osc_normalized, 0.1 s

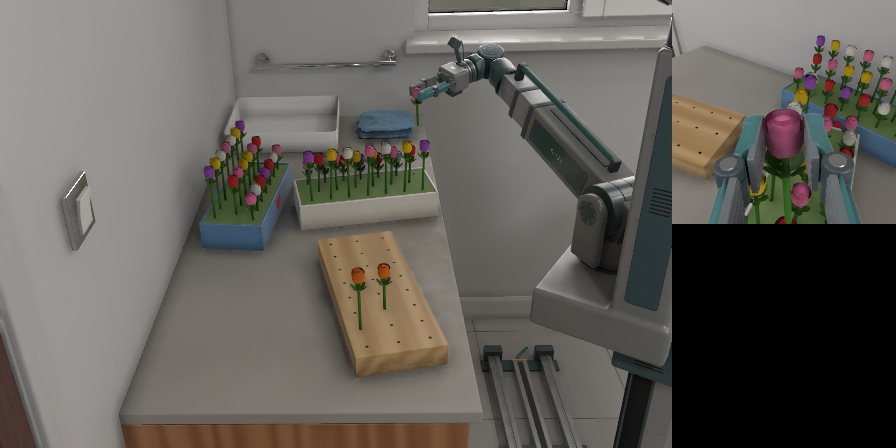R 606 -89 325, 42 89 -17, 91 -41 10, 25. Base. Camera -293 1513 983, 51 -70 -49, -82 -58 -3

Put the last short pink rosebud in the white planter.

[0.036, -0.062, -0.064, 0.047, 0.002, -0.049, 0.54, 0.000, 0.000, 0.000]
